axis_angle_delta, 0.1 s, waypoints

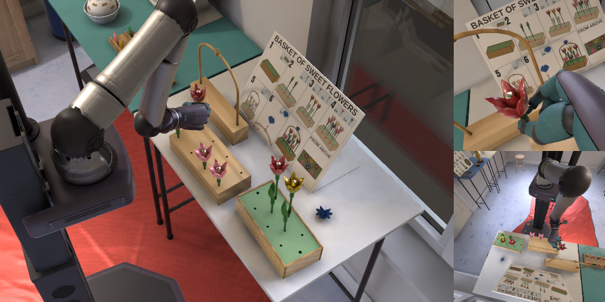R 439 254 966, 40 71 -57, 87 -49 0, 1, tips 14 34 125, 16 58 126, 6 44 71, -10 41 63, -21 39 57. Base. Camera 10 -904 2284, 26 57 -78, 91 -41 0

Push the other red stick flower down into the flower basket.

position: 0.0 -0.1 4.5; rotation: -0.74 -0.31 -0.60 0.6; gripper: 0.0; thumb: 0.0 0.4 -0.1; index: 0.0 -0.4 -0.1; middle: 0.0 0.0 0.0; ring: 0.0 0.0 0.0; little: 0.0 0.0 0.0
base: -0.1 0.1 0.0
